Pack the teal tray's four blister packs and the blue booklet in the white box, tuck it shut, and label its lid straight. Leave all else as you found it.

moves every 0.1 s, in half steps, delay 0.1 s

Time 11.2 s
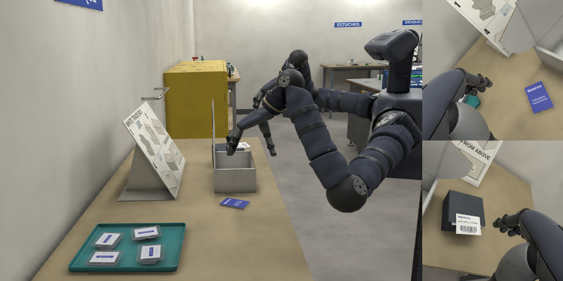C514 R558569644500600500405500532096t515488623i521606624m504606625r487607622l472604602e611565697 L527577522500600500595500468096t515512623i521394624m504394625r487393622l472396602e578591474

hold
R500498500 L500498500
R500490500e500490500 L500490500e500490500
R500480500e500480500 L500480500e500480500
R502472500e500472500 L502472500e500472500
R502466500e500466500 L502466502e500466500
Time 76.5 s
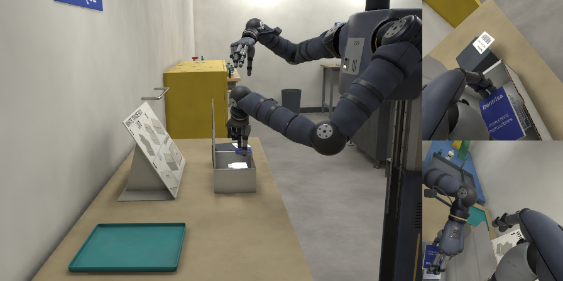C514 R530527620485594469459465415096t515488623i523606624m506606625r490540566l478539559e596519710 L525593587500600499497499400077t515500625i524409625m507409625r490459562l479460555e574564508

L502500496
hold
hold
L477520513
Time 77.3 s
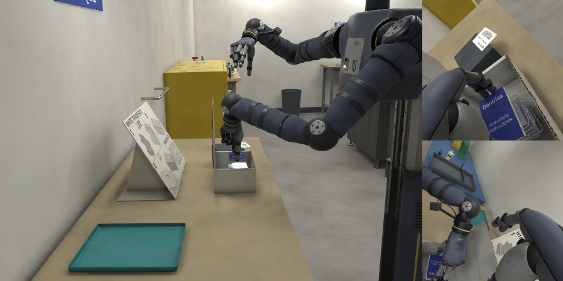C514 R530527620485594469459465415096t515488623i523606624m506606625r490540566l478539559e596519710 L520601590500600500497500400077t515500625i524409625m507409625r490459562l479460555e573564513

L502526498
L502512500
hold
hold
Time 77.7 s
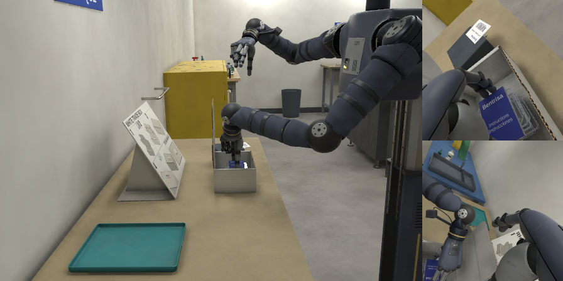C514 R530526620485594469459465415096t515488623i523606624m506606625r490540566l478539559e596519710 L520606590500600500497500400077t515500625i524409625m507409625r490459562l479460555e574565514

hold
R488520505502478508500t500504501i500493501m500496500 Lt500496500i500502500m500502500r500500499
R477540511505458516500t500512501i500485501m500488500 L500496498t500499500i500501500m500501500
R469546516505452518500i501486500m500488500 L498480500t500501500i500499500m500499500r500500501
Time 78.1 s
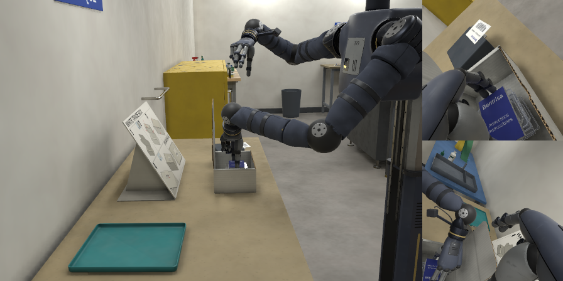C514 R529529621485594468471465411096t515491624i523600625m506604625r490540566l478539559e593523708 L520606590500600500497500400077t515501624i524409625m507408625r490459561l479460555e574565513

R467546516507450518500t500513500i501489500m500488500 L500456498500502500500t500502500i500498500m500498500r500500501
R469546514507450520500t500512500i500488500m500488500 L509436488500510504500t500503500i500496500m500496500
R473546511507450520500t500513500i500487500m500488500 L519424473504518506500t500504500i500493500m500493500l500500501
R473546511507450520500t500513500i500488500m500488500 L516428455506532510500t500502500r500500502l500500502
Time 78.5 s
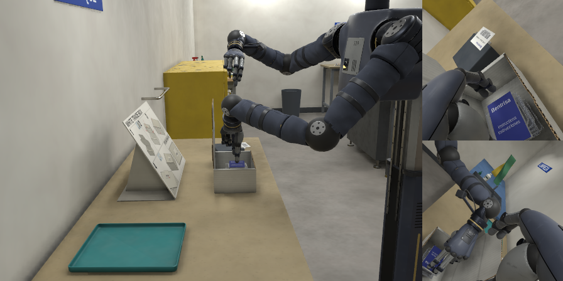C514 R522540624484593466510468406062t515507624i524582625m506586625r490540566l478539559e584533700 L521595588498600501492501400084t515504624i524405625m507405625r490459562l479460555e573563509

R471544513507450520500t500511500m500488500 L507438440509544512500l500501503
R471546513507450518500t500510500i500495500m500490500 L499444434511548512500r500500502
R469546514507452518500t500502500i500496500m500495500 L493448432511550514500r500500502l500501502
R469546516507452520500t500503500m500497500 L489448428511550514500r500500502
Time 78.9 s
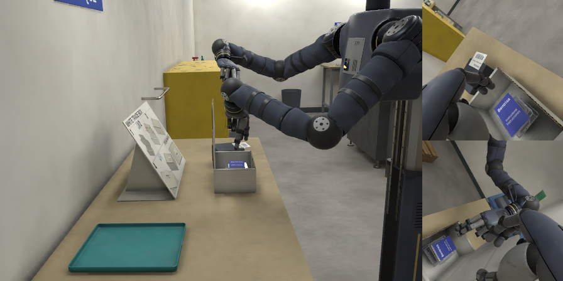C514 R515550627484592464549476416036t515521624i524572625m506572625r490540566l478539559e574537691 L522582576490599510461506408090t515505624i524401625m507401625r490460564l478461558e570558500

R471546515509450520500t500501500 L484448427511550514500
R473544513509450520500t500509498i499496499m500495498r500500498l501500499e458488466 L477456427511550514500l501500501
R471544513507452520500t500502500i500499500m500498500r499500500l501500500e461474474 L465464432511550514500e471450481
R469546514507452520500i500501500m500501500r500500501e463466476 L451476440509548514500e463434486
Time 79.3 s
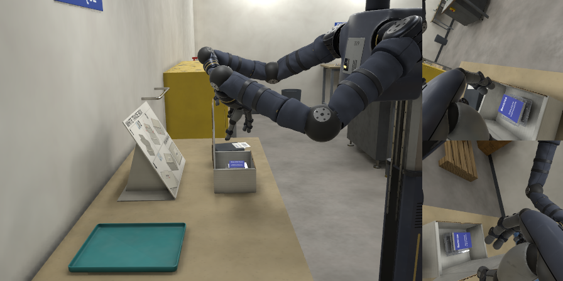C514 R509560630484591463580489440028t515526624i523568625m506568624r490540565l479539559e564535683 L518571560485596523429506430090t515505624i524401625m507401625r490460566l479461560e565549494

R471544513507454518500t500497501r500500501l500500501e465466476 L441484449509548514500e458422494
R482526509504472510500e479480485 L438492455511548514500e455418512
R494506504502490504500 L440494459509546514500e457422526
R502498502 L463494476504528510500e473450523
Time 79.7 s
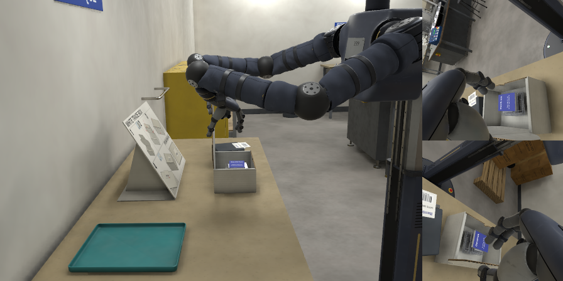C514 R504568633486591462593499463032t515524624i524570625m506570625r490540566l479539560e559530680 L505568550487592536408502461090t515505624i524401625m507401625r490460566l479461560e556531496

hold
hold
hold
L500502498500500500500
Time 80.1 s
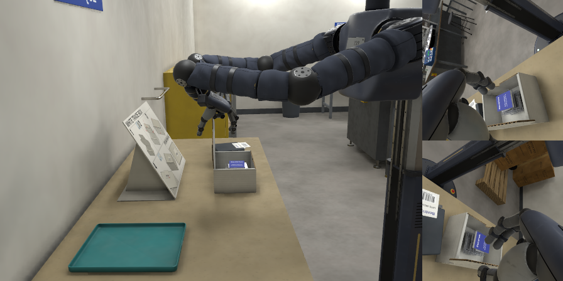C514 R504567633485591462593500464032t515524624i524570625m506570625r490540566l479539560e559530680 L502567548487591539405500468090t515505624i524401625m507401625r490460566l479461560e555529497

hold
R498510498t500506500i500496500m500496500 L498508504t500495500i500506500m500505500
R498526494500502500500 L497522514
R496536490t500505500i500496500m500496500 L495534520500502500500t500496500i500505500m500505500
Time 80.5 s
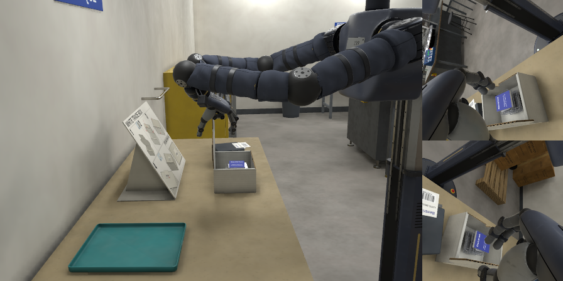C514 R504569632485591462593500463027t515526624i524568625m506568625r490540566l479539560e559531679 L502569548487591539405500468083t515502625i524405625m507403625r490460566l479461560e555530499

R493538486t500505500i500496500m500496500 L493538520t500496500i500505500m500505500
R493538486i500496500m500496500 L493538516t500495500i500505500m500505500e495500516
R495536484t500504500i500495500m500496500 L495538516i500505500m500505500e495498516
R497528488t500504500i500495500m500496500 L497528512t500496500i500505500m500505500e497500514
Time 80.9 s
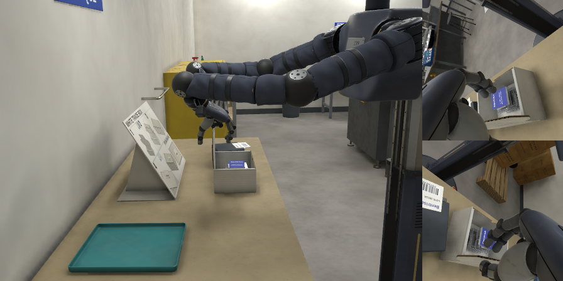C514 R502578630485591462593499463016t515532624i524563625m506563625r490540566l479539560e558534676 L500577553488591539405500469071t515497624i524411625m507410625r490460566l479461560e553531503

R500516494t500504500i500495500m500496500 L500516506t500496500i500505500m500505500
Rt500505500i500495500m500496500 Lt500496500i500505500m500505500
R502500500t500505500i500495500m500496500 L502500500t500496500i500505500m500505500
Rt500505500i500495500m500496500 L502500500t500496500i500505500m500505500
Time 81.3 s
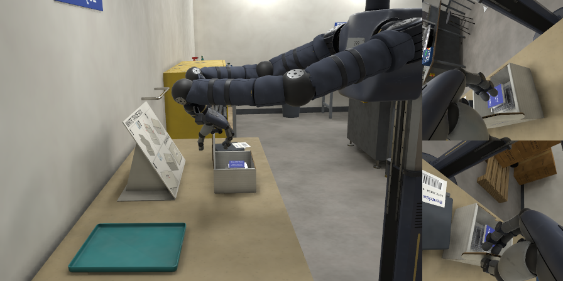C514 R502581628485591462593500463005t515537625i524557625m506558625r490540566l479539560e558535675 L500581554487591539405500469061t515492624i524417625m506416625r490460566l479461560e553531504

R504500500t499500500i500495500m501500500 L504500500t500496500i500505500m500505500
Rt500508497i499497499m500497498r500500499l500500499 Lt500496500i500505500m500505500
Rt502516494i498495497m499493497r500500497l500500497 Lt500496500i500505500m500505500
R502498500t503522491i498493496m499490496l501500497 L502500500t500496500i500505500m500505500
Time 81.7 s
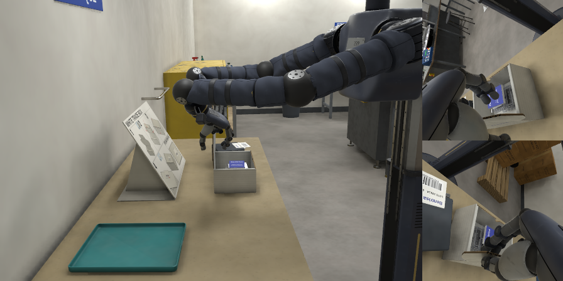C514 R503581628485591462593500463000t515539624i523552625m507557625r490540566l479539559e559535676 L500581554487591539405500469049t515487624i524424625m506423625r490460566l479461560e554531504

Rt503520492i498492496m499490495r500500497 Lt500496500i500505500m500505500
R502498500i498491496r500500497l501501498 L502500500t500495500i500505500m500505500
R502500500m499490495r500500497l501500498 L504498500t500495500i500505500m500505500
R502500500500502500500r500500497l500500498 Lt500495500i500505500m500505500
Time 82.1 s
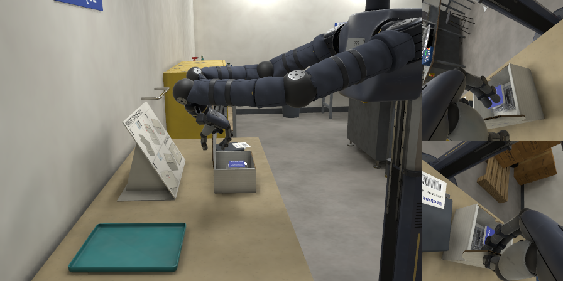C514 R503581628485591462593500463000t514541624i523552625m506556625r490540562l479540556e559536676 L501581554487591539405500469038t515482624i524430625m506429625r490460566l479461560e554532503

R502500500500504500500r500500497l500500498 L502500500500498500500t500495500i500505500m500505500
R504500498 L502502500500496500500t500495500i500505500m500505500
R504498498500504502500r500501498l500501498 L504500500500496500500t500495500i500505500m500505500
L504500500500496500500t500495500i500505500m500505500
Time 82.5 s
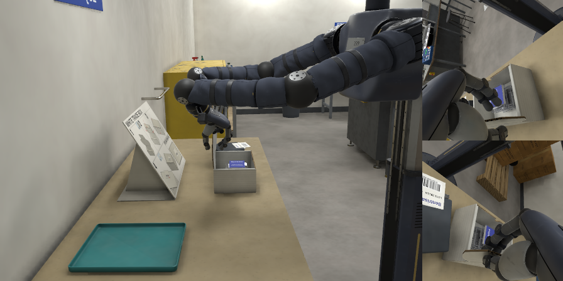C514 R504581628484591463592500461000t514541624i523552625m505556625r490540559l479540553e560536677 L501581554487591538405500467025t515476625i524437625m506435625r490460566l479461560e555533502

R502500500500504500500 L502500500500496500500t500495500i500505500m500505500
R502500500r499501499l500501499 L502500500500496500500t500494500i500505500m500505500
R504500500500504500500 Lt500497500i500506500m500505500
R504500500500504500500 L504498500500496500500t500501500i500506500m500505500
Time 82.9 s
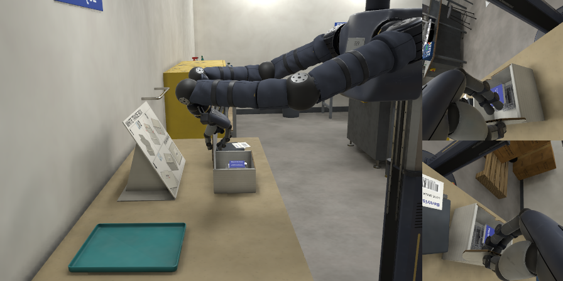C514 R504581628483591463591500459000t514541624i523552625m505556625r490541557l478541552e561536678 L502581554486591538406500465013t515470625i524443626m506442625r490460566l479461560e555533500

R502500500500504500500i498492497r500501499 L504498500t500501500i500506500m500505500
R502498500500504500500 L504500500500496500500m500505500
R504498500500504500500 L502500500500496500500t501491499i499503499m500502499l500500499
R508500498500512500500 L508500502500488500500t501484496i498506497m499504497r500500497l500500498
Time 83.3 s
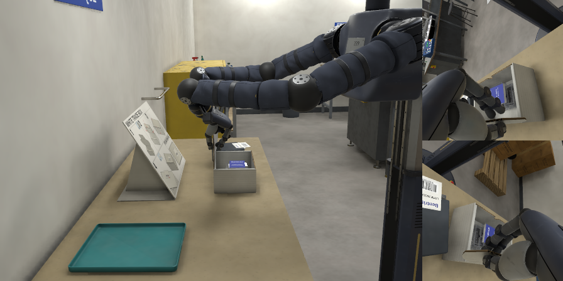C514 R504581628482591464590500456000t514541624i523552625m505556625r490542556l478542551e562537679 L502581554484591537408500462008t515472625i524449626m506448625r490460566l479461560e556534499

R516500493500528500500 L518500505500474500500t502478493i497508496m499506496l500500497
R523498489500536500500 L524500509502464500500m499508496r500500497l501500497
R525496487498538500500e546504544 L525498511502462500500t502482493m499509495r500500497
R523498485498540500500e542500540 L523498515502460502500i499506497r500500497l501499498
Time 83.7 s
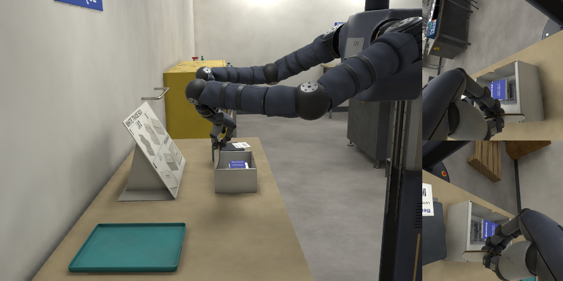C514 R508581627475592469579501439000t515541624i523552625m505556625r490542556l478542551e570538687 L505581555477591533417500444000t515465624i522453624m506448624r490460563l479461556e562540489

R521500483498540500500 L521498517502460502500t502481493i499507497m500509495r500500497l500500498e534530466
R517500481498540500500 L519500519502462500500r500500497l500500498
R515500479500538500500 L517500519500462500500
R515500477500538500500 L515500521500460500500t501482493i497508496m499508496r500499497l500499498
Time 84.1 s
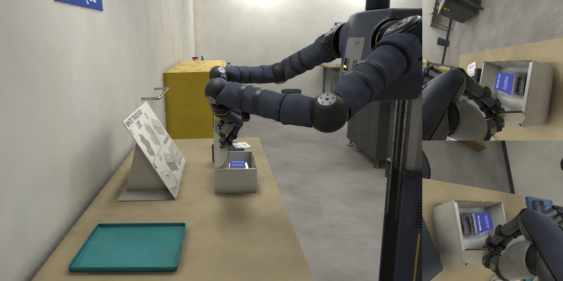C514 R511581624467591477556500417000t515541624i523552625m505555624r490542556l478542551e578538694 L510581558468591525438500422000t516464624i523452624m506450624r490460559l479461554e569545482

R513498477498540500500 L513500521502460500500
R511498477498540502500 L513500521502462500500
R509500476500538502500 L511498523500462500500t500482493m500506496r499499499l500499499
R507500476500538500500 L507500526500460500500
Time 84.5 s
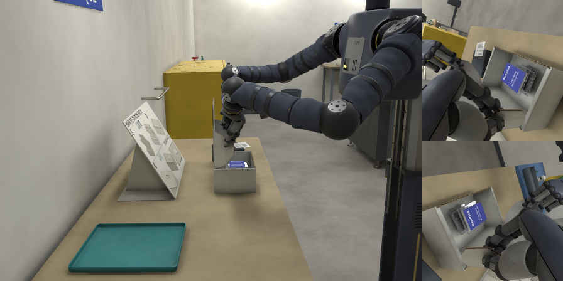C514 R514581619461591488529500404000t515541624i523553625m505554624r490542556l478542551e583538697 L512581562462591515464500407000t516464624i522452624m505451624r490459557l479460552e573548479

R505500476500540500500 L503500526502460502500
R503500474500540500500i499490496m500494497r500501499 L503500526502462502500i498510496m500505498r500498499l500499499
R501500472498538500500 L501500524500462500500
R507504480498528508500 L507504518500470508500
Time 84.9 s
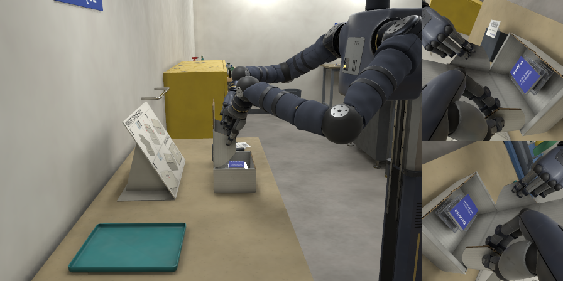C514 R514581614459591500499500400000t516540624i524553625m505553624r490543556l478542551e584539697 L513581567459591503493500400000t516464624i523451625m506451623r490457556l478458551e575551481

R522514491501512524500 L522514509501488524500
R534524500502502536500 L536524500500500536500
R542530502502498542500t500520491 L542530496500504542500
R540536502504496544500 L540536496500504544500
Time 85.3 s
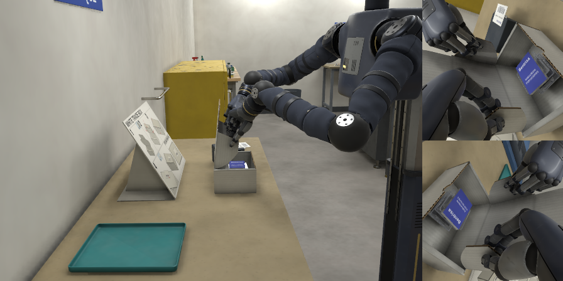C514 R519584613442582504490499400000t516540624i525553625m505553624r490543556l478542551e593542700 L517584568442582500502501400000t516465624i523452625m506452624r490457556l478458551e585558476

R536542502504494544500 L536542496500504544500
R532544502504494544500 L532546496498504544500t498482493m500503498
R526546501504496542500 L526546497498504542500
R522546501504498538500 L522546495498502538500
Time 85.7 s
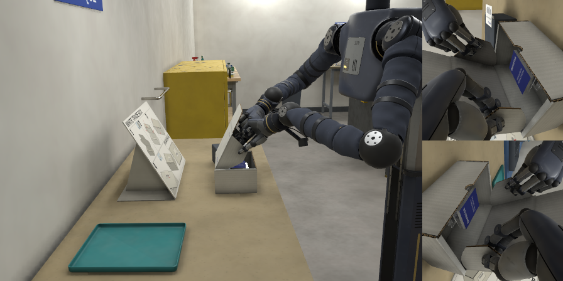C514 R525591613419558503495498400000t516540624i525553625m505553624r490543556l478542551e610551700 L524591568419558502499502400000t516465624i523452625m506452623r490457556l478458551e603568474

R518544503504498536500 L516546495498502536500
R514542503506498534500 L512544497496502534500
R510540504505500528500m500496498 L510540498495502530500
R506530504505500520500 L506530498497502520500i497511495
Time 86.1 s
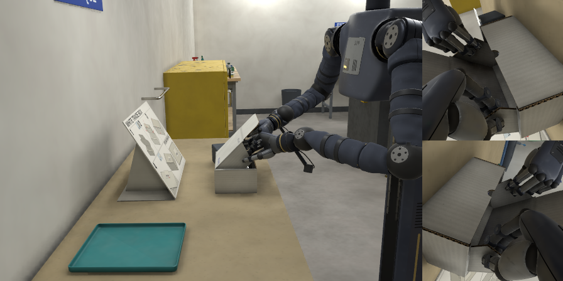C514 R528598613406535502497499400000t516540624i525553625m505553624r490543556l478542551e630564690 L527598567406535503497501400000t516465624i523452625m506452623r490457556l478458551e620575479

R502518504 L502516498
hold
Ri496489495
hold
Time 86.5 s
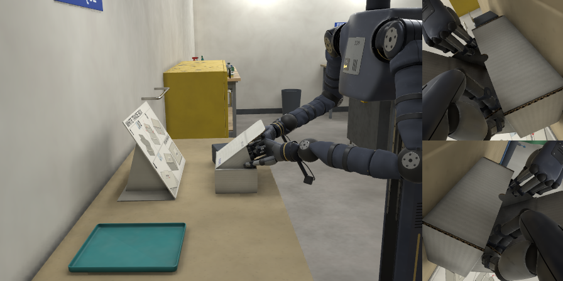C514 R529600613404529502497500400000t516540624i525553625m506553624r490543556l478542551e633566687 L527600567404529504496501400000t516465624i524452625m506452623r490457556l478458551e622577481

Rt500519492 Lt498482494m499502499
Rt500509497i500495498m500498499 L500504500t499491498i498505498m500501500
R500502500t501500500i501500500m500499500 Lt500500499i500499500m501500500
Rt501498500i501501500m500501500 L502504500t500501500i500498500m501498500
R502502502t500498500i500503500m500503500 Lt500502499i501496500m500497499
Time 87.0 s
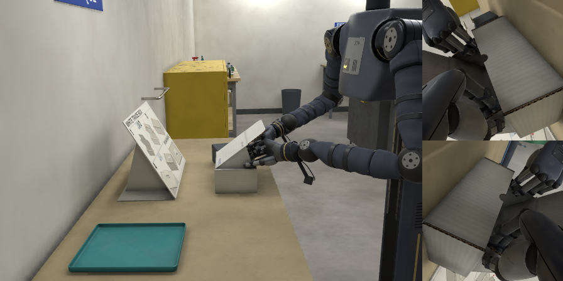C514 R529601613404529503497500400000t515539624i524554625m506554624r490543556l478542551e633566687 L527601567404529504496500400001t516467624i525452625m507451624r490457556l478458551e623577481

R510490502500500496500t500497500i500504500m500505500 L510492498500500496500t500503500i501496500m500496500
R522474501500500490500t500492500i500510500m500510501r500499502l500499502 L524474497500500490500t500508500i501487500m500488501r500502502l500501502
R532466506499502484500t500482499i500517500m500517501r500499504l501497503 L532460494503498486500t500517500i500483501m500480502r500501504l500501503
R535462512499502482500t500477500i500522500m500522501r500497505l501498505 L532452490509494482500t500514500i499482501m500480502r500502507l501502506
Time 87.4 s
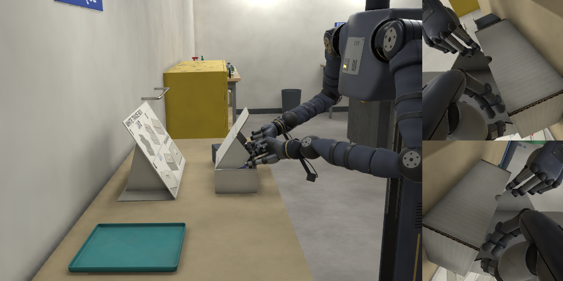C514 R533597613406534503497500400015t515532624i524562625m506562624r490542557l478541552e632560693 L531597567406534504496501400017t515474624i526442625m507442624r490458557l478459552e622574476

R530466539501504478500t500475500i500525500m501526501r500499506l500499503 L521448485521490483500t500505500i499486500l501501503
R524476575505510474500t500476500i500526500m501527500r500500504l500500502 L505446478537482486500i499492500r500500503
R508480594504514468500t500479500i500522500m500525500r500501503l500500502 L495448476550478490500m499498500r500500502l500500502
R492478594504518464500t500483498r500500502 L493452476552476492500r500500502
